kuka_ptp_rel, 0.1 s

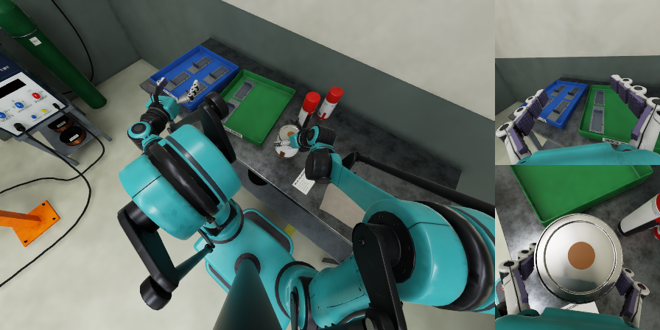R joints -33 21 140 15 61 150, 473 177 113, 28 46 -84, 85 -52 0, 105. L joints 85 -7 137 86 60 98, 285 567 340, 90 43 -7, 44 -89 11, 116. Torso joints 152. Camera 20 41 786, 33 27 -91, 63 -77 0

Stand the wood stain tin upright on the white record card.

R: GRIP(88.0)
